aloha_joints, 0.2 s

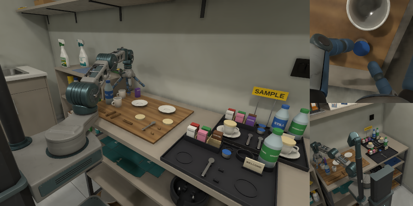R joints -30 7 56 37 4 87 -37, 690 282 931, -1 -1 -100, 55 83 -1, 41, tips 0 -30 158, 124 0 138, 0 30 158, -124 0 138. Torso joints 548. Base. Camera -165 -596 1319, 75 54 -39, 59 -80 3
[-0.525, 0.126, 0.982, 0.654, 0.067, 1.512, -0.650, 0.25, 0.000, -0.030, 0.158, 0.124, 0.000, 0.138, 0.000, 0.030, 0.158, -0.124, 0.000, 0.138, 0.548, 0.000, 0.000, 0.000]

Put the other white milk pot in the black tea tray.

[-0.529, 0.136, 0.982, 0.665, 0.038, 1.497, -0.631, 0.25, 0.000, -0.030, 0.158, 0.124, 0.000, 0.138, 0.000, 0.030, 0.158, -0.123, 0.000, 0.138, 0.548, 0.000, 0.000, 0.000]
